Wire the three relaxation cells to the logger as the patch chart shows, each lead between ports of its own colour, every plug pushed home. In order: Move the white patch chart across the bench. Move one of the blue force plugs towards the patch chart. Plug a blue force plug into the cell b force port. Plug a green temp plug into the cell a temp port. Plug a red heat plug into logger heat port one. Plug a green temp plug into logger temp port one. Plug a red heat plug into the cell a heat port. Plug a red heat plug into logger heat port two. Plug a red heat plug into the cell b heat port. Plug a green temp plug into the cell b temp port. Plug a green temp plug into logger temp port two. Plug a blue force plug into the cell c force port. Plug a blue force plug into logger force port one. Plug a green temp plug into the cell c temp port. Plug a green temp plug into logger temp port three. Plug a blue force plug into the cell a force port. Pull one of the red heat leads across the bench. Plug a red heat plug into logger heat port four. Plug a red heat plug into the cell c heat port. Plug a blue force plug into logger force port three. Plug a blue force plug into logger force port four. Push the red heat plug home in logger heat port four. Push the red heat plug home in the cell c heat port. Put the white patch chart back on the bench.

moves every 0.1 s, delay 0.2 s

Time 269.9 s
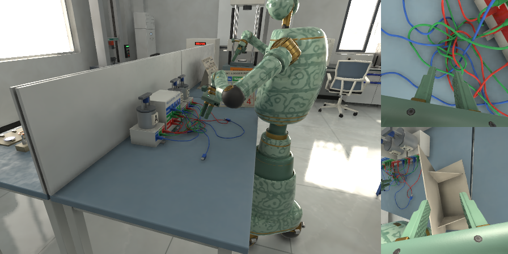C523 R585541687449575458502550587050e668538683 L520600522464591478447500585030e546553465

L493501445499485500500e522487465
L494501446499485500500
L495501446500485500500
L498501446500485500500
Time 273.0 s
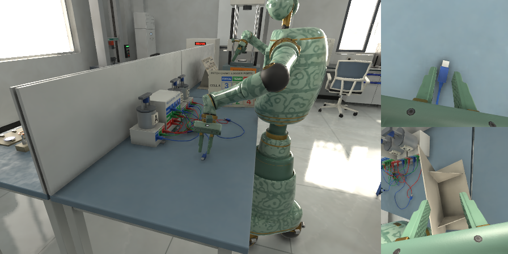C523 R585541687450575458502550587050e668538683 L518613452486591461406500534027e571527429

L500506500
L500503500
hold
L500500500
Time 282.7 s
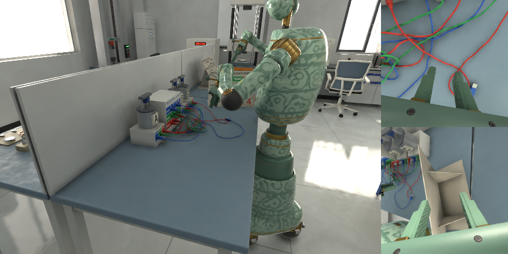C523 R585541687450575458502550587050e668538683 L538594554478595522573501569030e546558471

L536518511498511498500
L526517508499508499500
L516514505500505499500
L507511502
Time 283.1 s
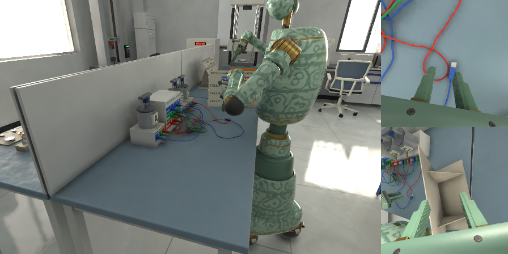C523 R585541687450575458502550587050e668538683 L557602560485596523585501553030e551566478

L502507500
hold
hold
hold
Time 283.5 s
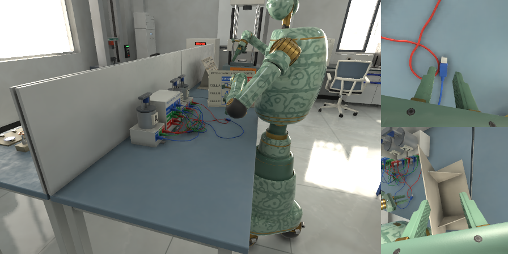C523 R585541687450575458502550587050e668538683 L561607561486596524587500549030e554570479

L495502496500497500484
L488504492499494500500
L482507488499491499500
L478509486499488499500
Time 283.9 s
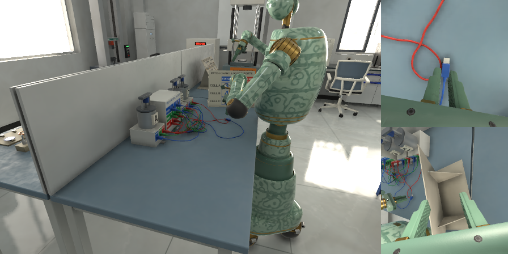C523 R585541687450575458502550587050e668538683 L560608560486596523585500552014e554569478

L477510485499487499500
L478510486499488499500
L485512490499492500500
L493514494499496500500
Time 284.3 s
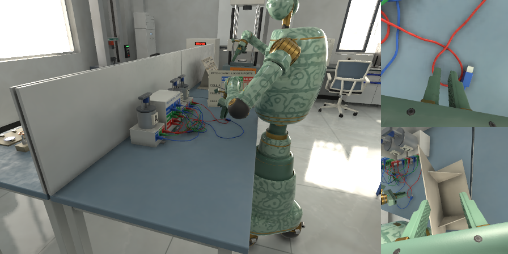C523 R585541687450575458502550587050e668538683 L550612554484597519575500566014e554568472

L497511496
L497508496500499500500
L494504492500497500500
L491501487500495500500
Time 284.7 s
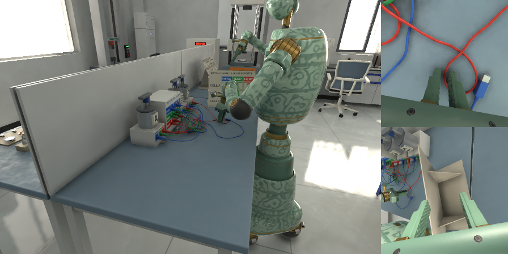C523 R585541687450575458502550587050e668538683 L547617551483597517571500570014e556568470

L489500484500495500500
L489500484500495500500
L489499483500495500500
L489499483500494500500
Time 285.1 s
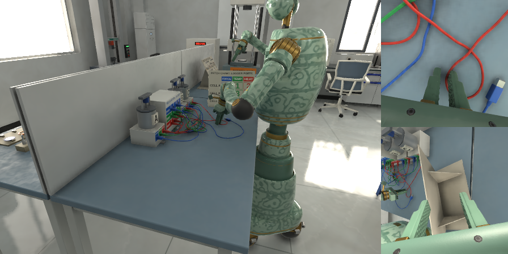C523 R585541687450575458502550587050e668538683 L543618546482597516566500575014e557566465

L489500483500494500500
L488500484500495501500
L488500483500495501500
L489500483500495500500
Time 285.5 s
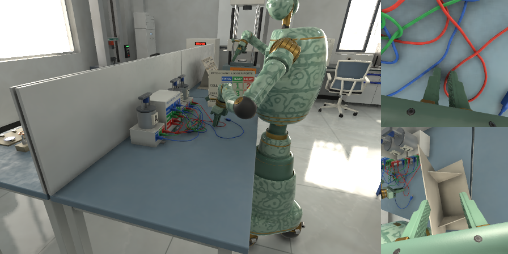C523 R585541687449575458502550587050e668538683 L538617539481597515560500580014e558563459

L490499484499495500500
L492497486499496500500
L496489492
L499481497
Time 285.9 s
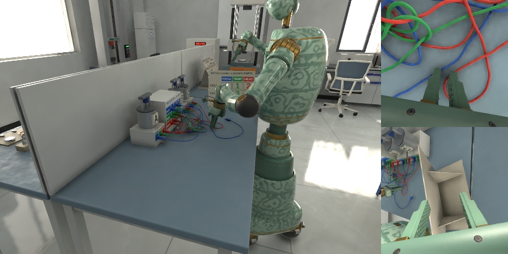C523 R585541687450575458502550587050e668538683 L533617532479597513554500584014e559559454

L504478503500501500500
L509481509500503500500
L517488518500506500500
L523495526500508501500
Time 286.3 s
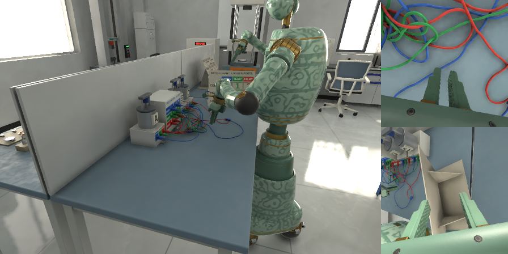C523 R585541687450575458502550587050e668538683 L534609532479597513554500584014e557556453

L526498528500509501500
L528498529501510500500
L528499529501510500500
L527499529501510501500
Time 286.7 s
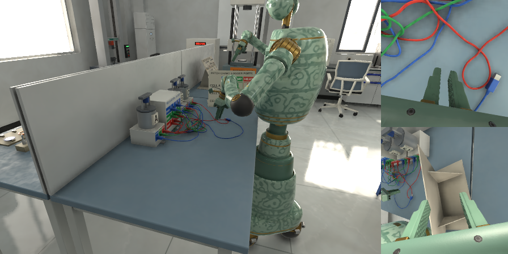C523 R585541687450575458502550587050e668538683 L544607543480597516564500577014e555560460

L527499529501510501500
L526499527501509500500
L522499522500507500500
L516499516500506500500
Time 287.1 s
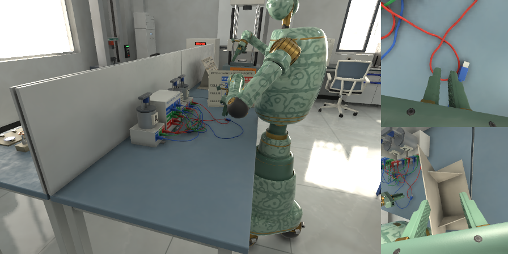C523 R585541687450575458502550587050e668538683 L555607555482596520574500567014e553567472

L509499509
hold
hold
hold
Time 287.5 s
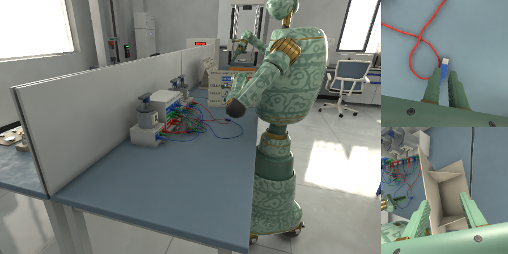C523 R585541687450575458502550587050e668538683 L561606561483596521579500562014e553570481

hold
L498502502500500500506
L495504505
L492507510499500499500
L489509514498500498500
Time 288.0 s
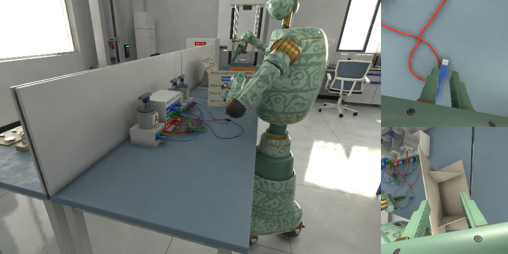C523 R585541687450575458502550587050e668538683 L560607562483596521579500562020e553570481

L489511514
L491512512499499499500
L495513507
L498513503
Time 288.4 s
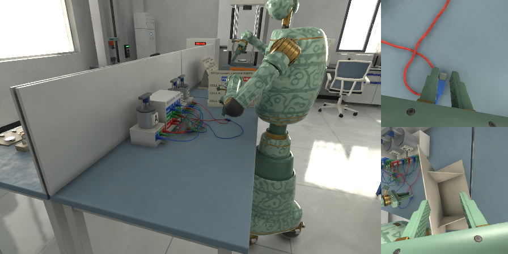C523 R585541687450575458502550587050e668538683 L556612568485597519579500562020e553571486

L500511499
L502508497
L504505495500500500500
L506503493
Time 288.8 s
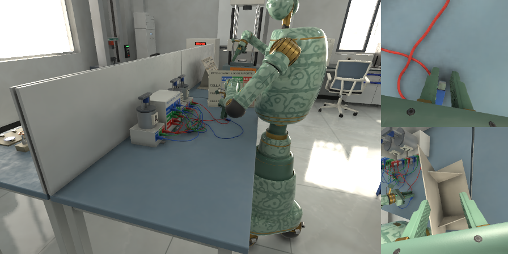C523 R585541687450575458502550587050e668538683 L555617569485597518578500562020e554572487

L508503491
L508503490
L508503489
L509503489
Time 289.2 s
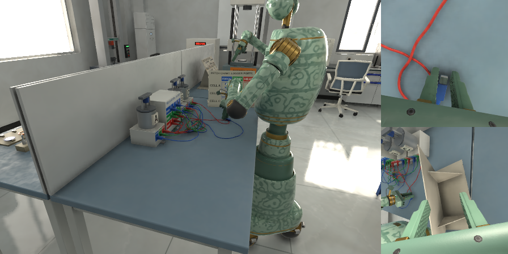C523 R585541687450575458502550587050e668538683 L557617566485597519578500562020e555573485

L509503490
L508503491
L507503492
L506503494
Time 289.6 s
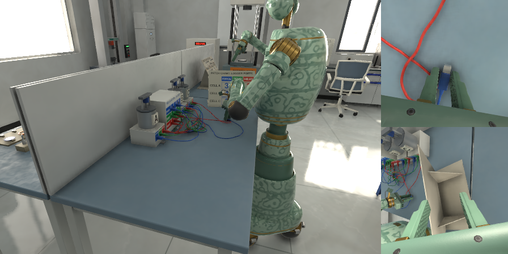C523 R585541687450575458502550587050e668538683 L560617562485597519578501562020e556573481

hold
hold
hold
L505502499499500498480
L506501500
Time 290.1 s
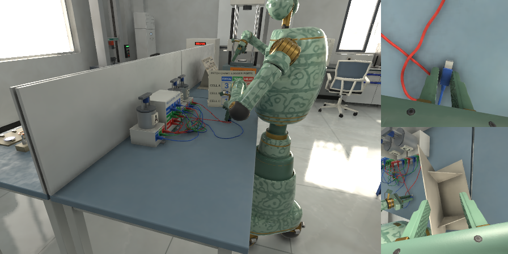C523 R585541687450575458502550587050e668538683 L560617561484597519579501562021e557573480

hold
hold
hold
hold
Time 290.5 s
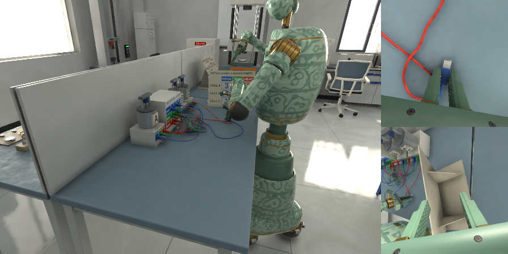C523 R585541687450575458502550587050e668538683 L561617561484597518579501562014e557573480

hold
L505497501
L505493500
L500485499
L496478499500499500500
L489474497500497500500
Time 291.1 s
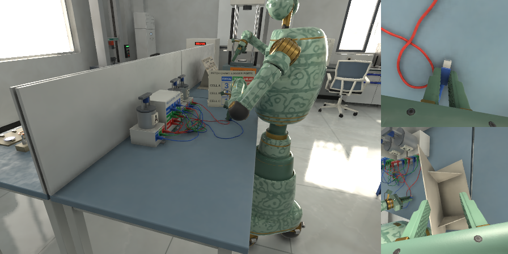C523 R585541687450575458502550587050e668538683 L562616561486597518579500562014e557573481

L481473494500494500500e487488498
L470474490500491501500
L462476488500489501500
L457477487501487501500
